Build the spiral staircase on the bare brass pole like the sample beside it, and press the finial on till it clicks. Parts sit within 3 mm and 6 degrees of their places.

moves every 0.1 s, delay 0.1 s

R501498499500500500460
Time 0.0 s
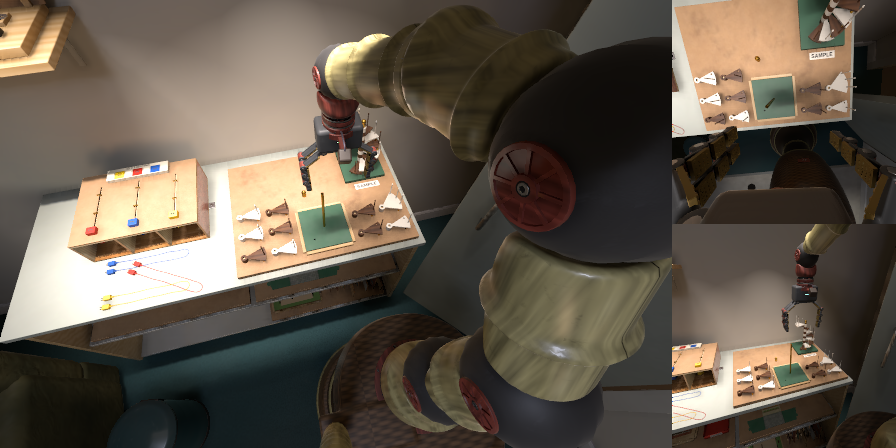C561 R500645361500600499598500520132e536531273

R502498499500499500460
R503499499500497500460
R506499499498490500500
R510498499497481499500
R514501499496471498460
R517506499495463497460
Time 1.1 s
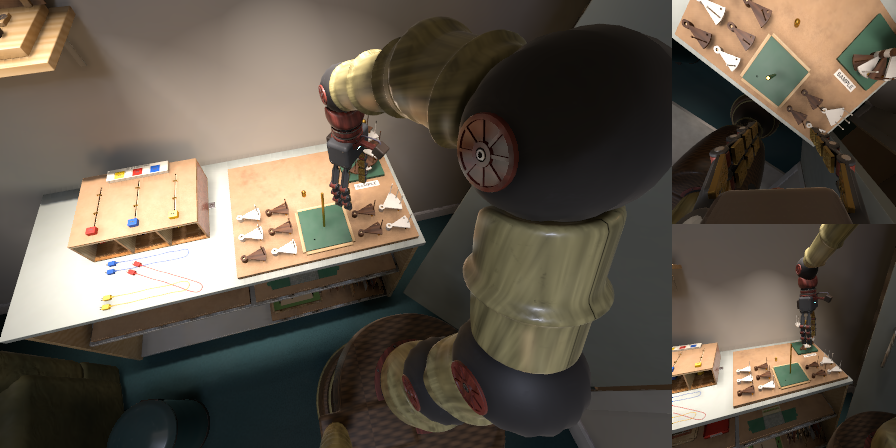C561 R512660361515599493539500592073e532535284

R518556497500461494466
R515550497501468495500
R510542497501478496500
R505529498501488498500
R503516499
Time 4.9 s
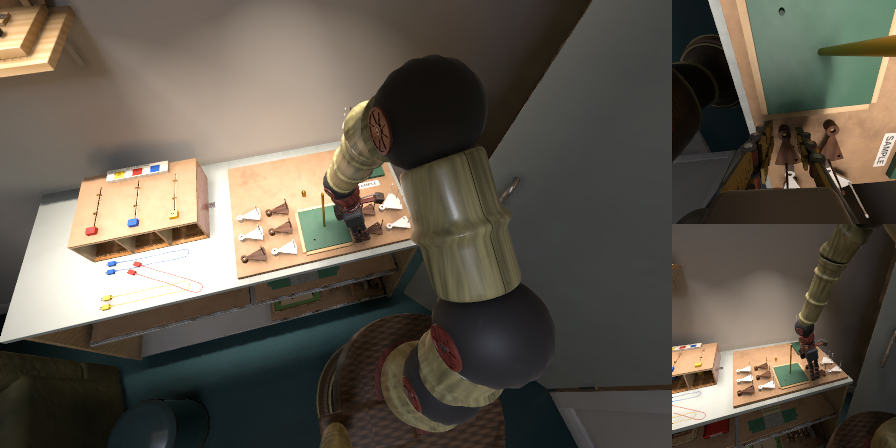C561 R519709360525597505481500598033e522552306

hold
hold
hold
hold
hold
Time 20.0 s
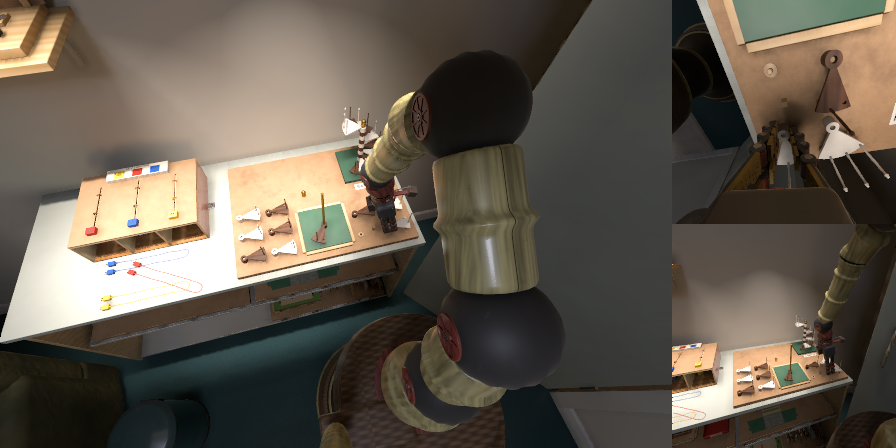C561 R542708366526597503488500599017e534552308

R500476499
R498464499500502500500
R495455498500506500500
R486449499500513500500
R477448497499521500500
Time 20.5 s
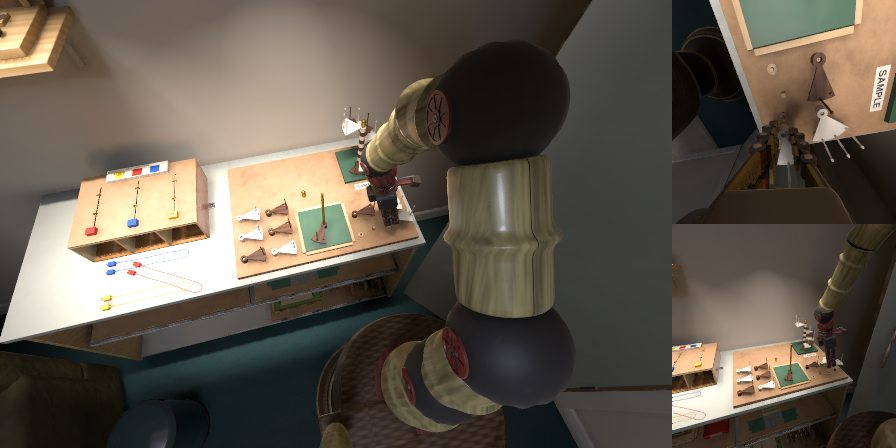C561 R540691366526597502494499600017e535543296

R468448497499528500500
R461448497499534501500
R458450496499537501500
R457454495499538501500
R458463495499538501500
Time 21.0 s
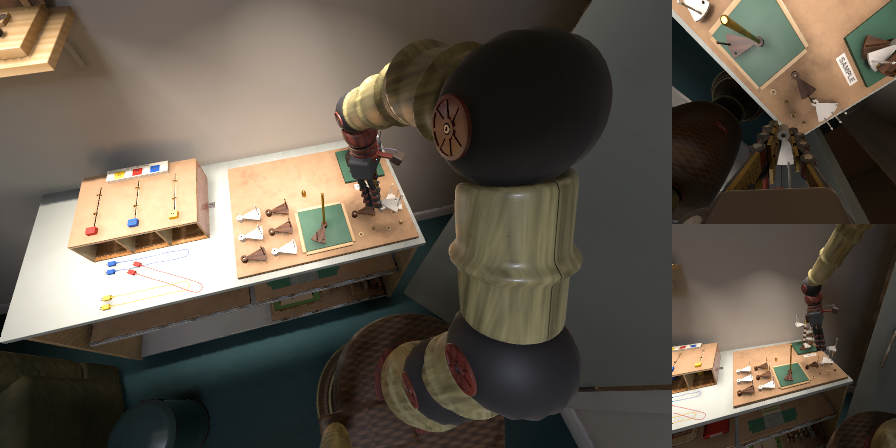C561 R521665364523597488548499587017e531538290

R458473495499539501500
R458485495499539501500
R459493496499537501500
R464497496500534501500
R469499496500529501500
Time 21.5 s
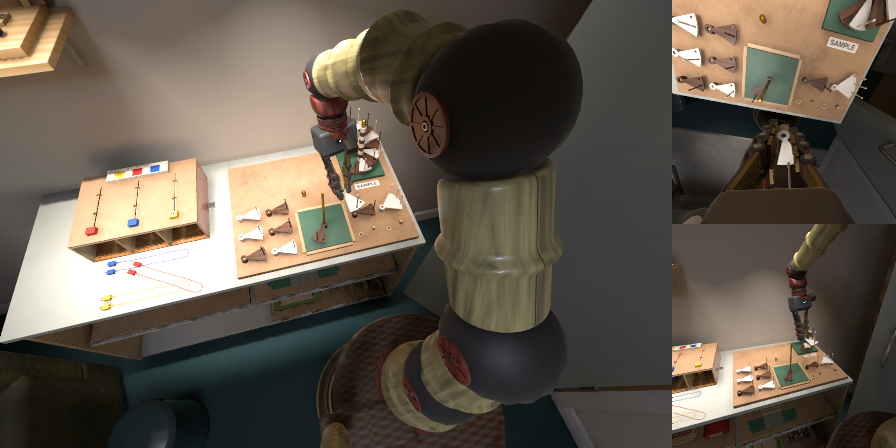C561 R499655362510596476593499538017e527539293

R479500496500520501500
R488501497500512501500
R495503499500506501500
R499505499
R501503499500501500500
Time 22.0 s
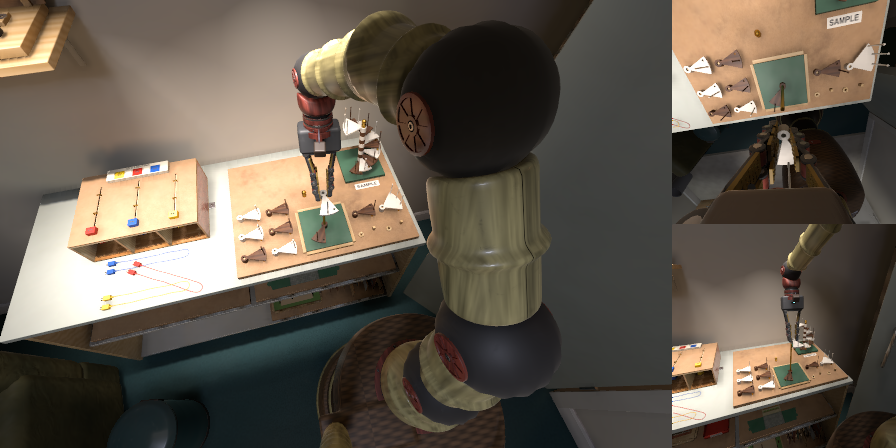C561 R491657361503597474599500512017e526540294

R501500499
hold
hold
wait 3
R501499500
R501499502
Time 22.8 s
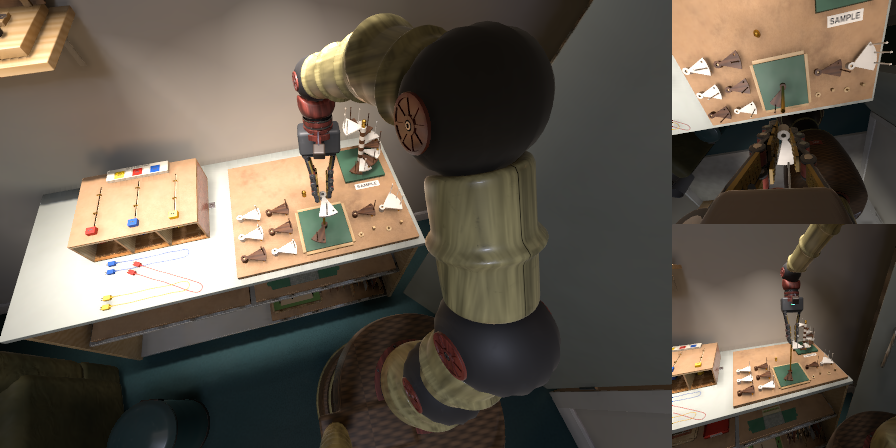C561 R490658361503597474599500511017e526540294

R501499506
R501500510
R500502511
R500503510
R501502507501500500500
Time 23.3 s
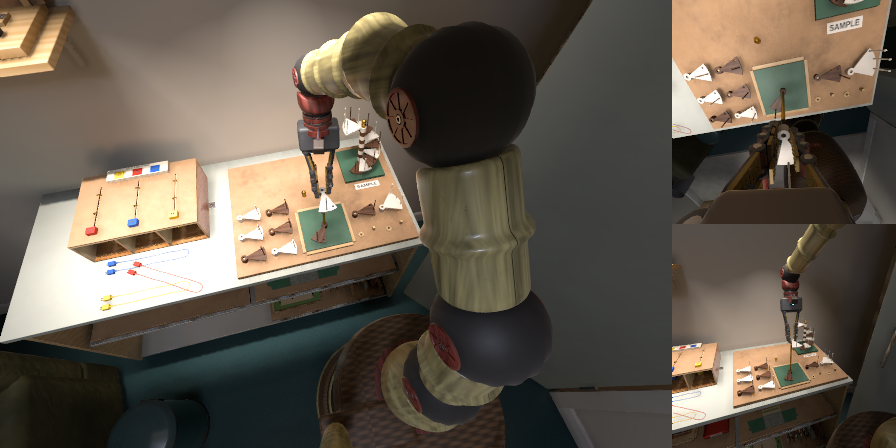C561 R490659366503596474599500511017e524542299

R501501503
R501501500
R501501499
R502502499
R502503499
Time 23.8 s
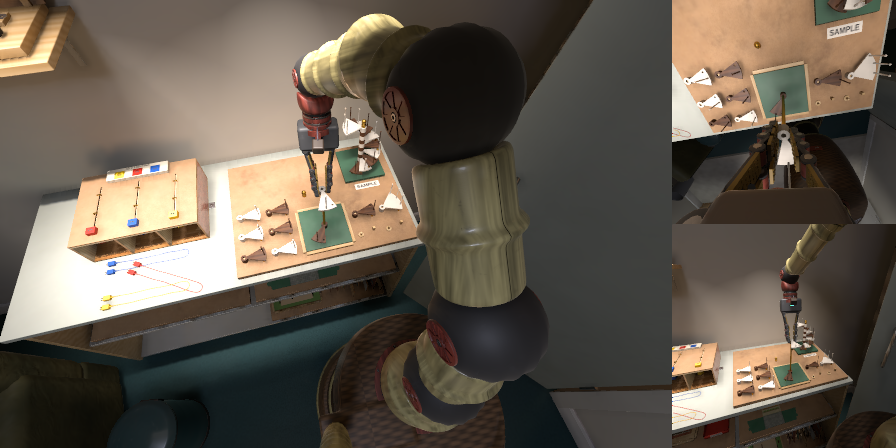C561 R490660367503597475599500511017e524543300

R501503499
R501502499
R501503499
R502504499
R502506499
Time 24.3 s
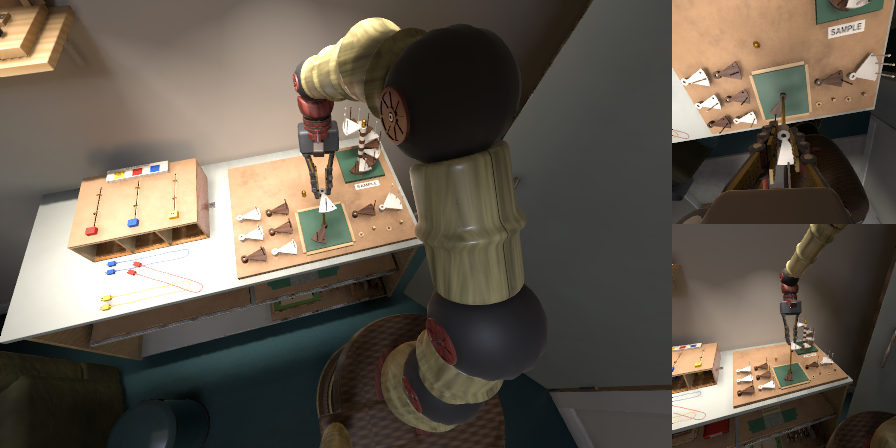C561 R490663367503597474599500511017e524543301

R501509499
R501519499
R501529499
R501537499
R501540499
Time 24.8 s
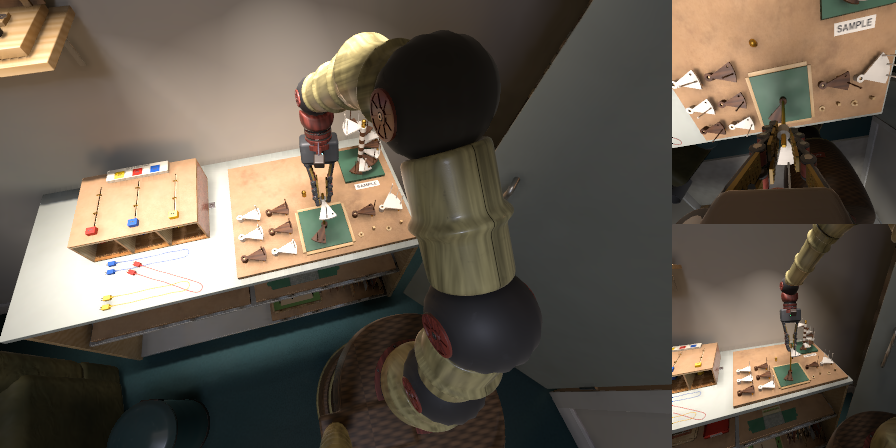C561 R490676367503596474599499511017e521548306

R501541499
R502541499
R502537500
R501533499
R501523499
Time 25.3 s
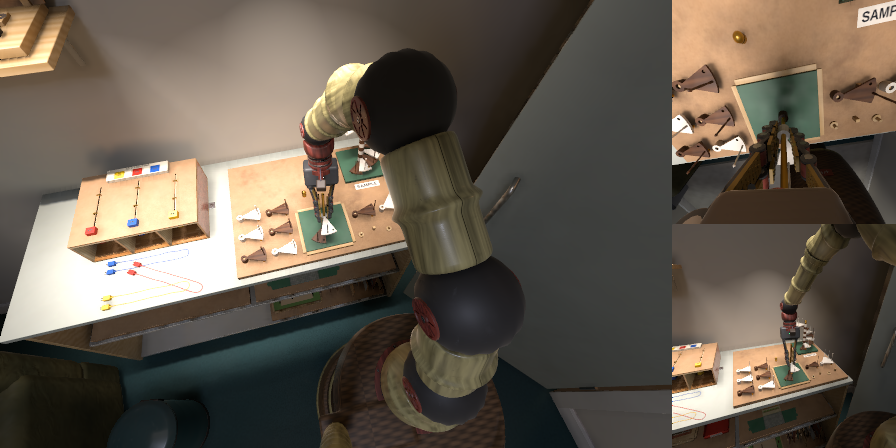C561 R490697367503596474599499511017e518557315

R501513499
R501504499
hold
hold
hold
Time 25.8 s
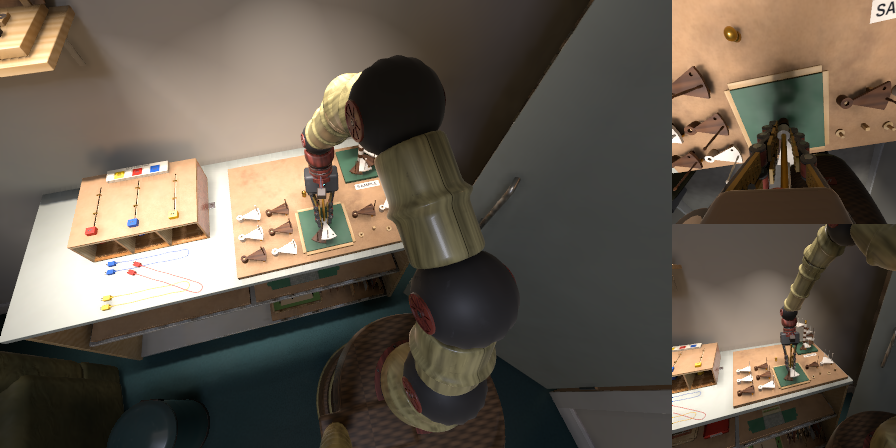C561 R490701367503597474599500511017e517559317

hold
R501499499
R501500499500499500500
R501500499
R501501499
R501501499
hold
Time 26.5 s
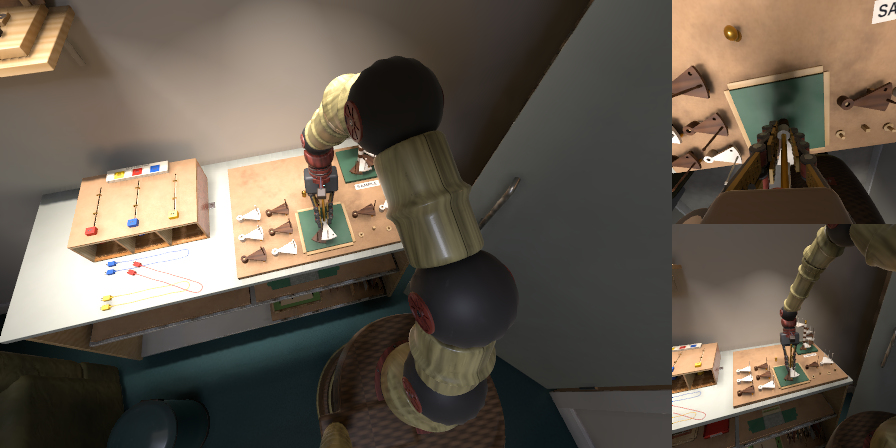C561 R490702367504597474599499512017e516559317

R502499500500501500500
R502499499500502500513
hold
hold
hold
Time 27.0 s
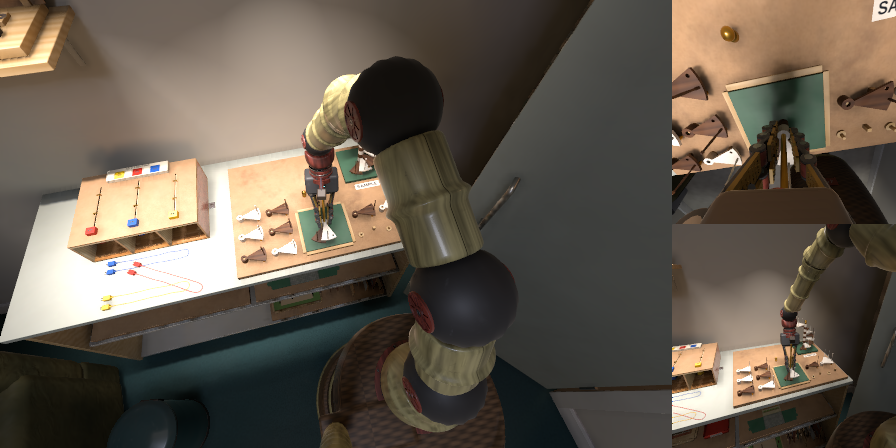C561 R490702367503597474599499510018e517560317

hold
hold
hold
hold
R501496500500500500504
R501493500
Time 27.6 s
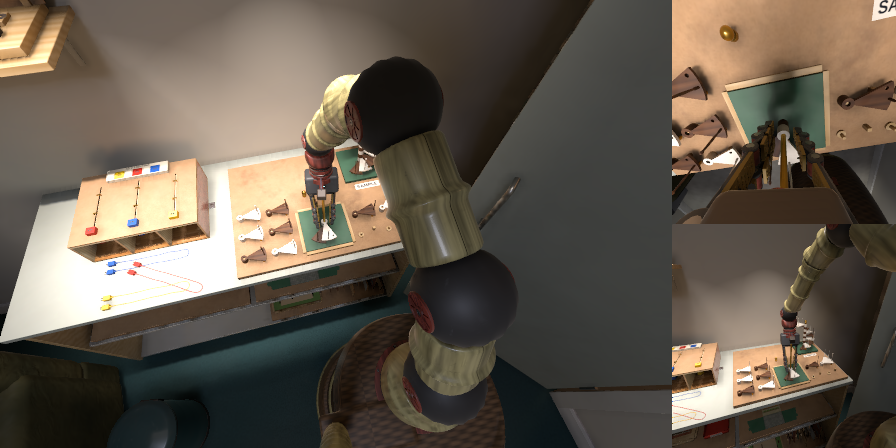C561 R490702367503597474599499510030e517559317

R501485499
R501475499
R501464499
R501456498
R501450499
